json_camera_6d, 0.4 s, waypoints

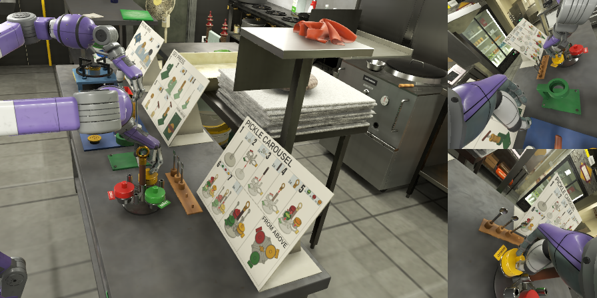R -236 62 1178, -4 96 26, 100 4 3, 9, tips 14 34 125, 24 58 125, 6 60 125, -10 42 59. L -341 -192 1375, -10 87 49, -91 -28 30, 33, tips 15 -23 124, 24 -70 125, 6 -70 125, -10 -40 66. Base. Camera 748, 11 -86 -49
{"right": {"position": [-0.236, 0.062, 1.178], "rotation": [-0.023, -0.266, 0.964, 0.999, 0.037, 0.034], "gripper": 0.009, "thumb": [0.014, 0.034, 0.125], "index": [0.024, 0.058, 0.125], "middle": [0.006, 0.060, 0.125], "ring": [-0.010, 0.042, 0.059]}, "left": {"position": [-0.341, -0.192, 1.375], "rotation": [-0.399, 0.416, -0.817, -0.911, -0.277, 0.304], "gripper": 0.033, "thumb": [0.015, -0.023, 0.124], "index": [0.024, -0.070, 0.125], "middle": [0.006, -0.070, 0.125], "ring": [-0.010, -0.040, 0.066]}, "base": [0.000, 0.000, 0.000]}

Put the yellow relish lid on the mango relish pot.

{"right": {"position": [-0.236, 0.063, 1.179], "rotation": [-0.022, -0.266, 0.964, 0.999, 0.036, 0.033], "gripper": 0.012, "thumb": [0.014, 0.032, 0.125], "index": [0.024, 0.060, 0.125], "middle": [0.006, 0.062, 0.125], "ring": [-0.010, 0.042, 0.058]}, "left": {"position": [-0.341, -0.192, 1.375], "rotation": [-0.399, 0.416, -0.817, -0.911, -0.277, 0.304], "gripper": 0.033, "thumb": [0.015, -0.022, 0.124], "index": [0.024, -0.071, 0.125], "middle": [0.006, -0.070, 0.125], "ring": [-0.010, -0.040, 0.066]}, "base": [0.000, 0.000, 0.000]}
